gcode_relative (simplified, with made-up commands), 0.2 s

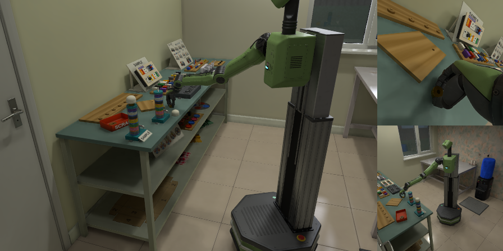R 555 -602 16, 0 0 -100, 38 -93 0, 26, tips 15 23 125, 23 65 126, 7 64 126, -10 40 66. Base. Camera 722 1327 741, -13 -90 -42, -99 16 -2

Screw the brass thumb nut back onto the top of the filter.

G91 G1 X0.0 Y0.0 Z0.0 A0.0 B0.0 C0.0 S10.1
M100 (thumb) 1.0 2.9 -1.0
M100 (index) 0.3 -0.9 -0.1
M100 (middle) 0.0 -3.2 -1.6
M100 (ring) 0.0 0.0 -3.1
